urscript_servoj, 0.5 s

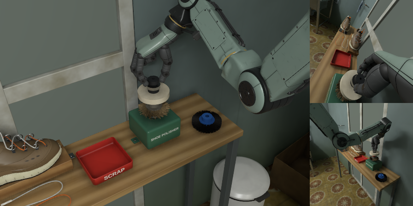R joints 11 24 87 36 -98 -65, 640 14 222, -1 0 -100, 44 90 0, 32, tips 20 29 149, 31 81 150, 8 80 150, -13 52 68. Torso joints 787. Camera -111 525 827, 65 -45 -61, -58 -82 -2
servoj([0.1970, 0.4236, 1.5125, 0.6252, -1.7158, -1.1423])
rq_move(184)
set_thumb([0.020, 0.029, 0.149])
set_index([0.031, 0.081, 0.150])
set_middle([0.008, 0.080, 0.150])
set_ring([-0.013, 0.052, 0.068])
set_torso([0.787])

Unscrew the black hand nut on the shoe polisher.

servoj([0.0951, 0.2263, 1.8103, 0.2472, -1.4358, -0.3765])
rq_move(163)
set_thumb([0.020, 0.025, 0.149])
set_index([0.031, 0.086, 0.150])
set_middle([0.008, 0.086, 0.150])
set_ring([-0.013, 0.049, 0.078])
